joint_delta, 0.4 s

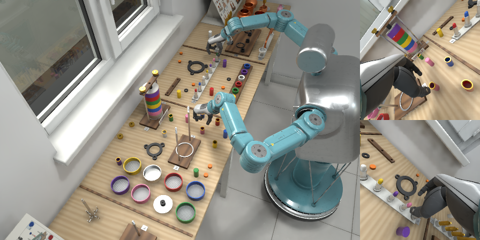R joints 122 39 -94 83 72 -69 48, 710 -218 107, 0 0 -100, 100 0 0, 24, tips 15 20 124, 15 74 126, 6 44 75. L joints 126 63 -97 117 69 -72 58, 588 275 93, 0 0 -100, -100 0 0, 25, tips 15 -19 125, 15 -74 126, 6 -44 74. Torso joints 108. Base. Camera 257 1118 1177, 30 -57 -76, -91 -41 -5

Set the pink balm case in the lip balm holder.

R500501500501500500500500t500500500i499501500m500500500 L445508464515424553538490t500491498i500508498m500500499 B500500500
